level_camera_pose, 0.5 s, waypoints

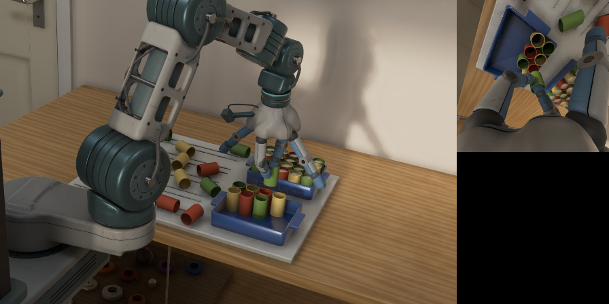R 144 642 1235, 5 100 8, 55 -9 83, 0, tips 0 -9 157, 116 0 145, 0 8 157, -118 0 143. Base. Camera 764, 4 44 90, 100 -9 0
R536660559505600508555491583000t500500500i500500500m500500500r500500500 B500500500

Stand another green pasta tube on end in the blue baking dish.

R548662550512598513569482570000t500502499m500496498r499500500
